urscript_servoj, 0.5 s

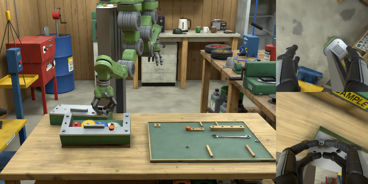R joints 91 -21 62 72 100 165 152, 53 -544 932, -8 10 -99, -78 -63 0, 13, tips 18 -15 130, 18 14 130, -18 8 130, -18 -9 130. L joints 92 -52 82 87 69 -158 108, 69 467 979, 0 0 -100, 66 -76 0, 126, tips 18 74 147, 18 -74 147, -18 -74 147, -18 74 147. Torso joints 770. Base. Camera 633 -1850 1498, -28 91 -31, 96 29 0
servoj([1.5916, -0.3744, 1.0828, 1.2634, 1.7371, 2.8798, 2.6615]) # right
rq_move(228) # right
set_thumb([0.018, -0.015, 0.130]) # right
set_index([0.018, 0.014, 0.130]) # right
set_middle([-0.018, 0.008, 0.130]) # right
set_ring([-0.018, -0.009, 0.130]) # right
servoj([1.6076, -0.9139, 1.4309, 1.5174, 1.2029, -2.7639, 1.8820]) # left
rq_move(0) # left
set_thumb([0.018, 0.074, 0.147]) # left
set_index([0.018, -0.074, 0.147]) # left
set_middle([-0.018, -0.074, 0.147]) # left
set_ring([-0.018, 0.074, 0.147]) # left
set_torso([0.770])
set_base([0.000, 0.000, 0.0000])

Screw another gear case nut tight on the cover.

servoj([1.5914, -0.3765, 1.0864, 1.2617, 1.7363, 2.8799, 2.6616]) # right
rq_move(211) # right
set_thumb([0.018, -0.019, 0.131]) # right
set_index([0.018, 0.019, 0.131]) # right
set_middle([-0.018, 0.018, 0.130]) # right
set_ring([-0.018, -0.018, 0.130]) # right
servoj([1.6075, -0.9140, 1.4301, 1.5183, 1.2025, -2.7636, 1.8817]) # left
set_base([0.000, 0.000, 0.0001])
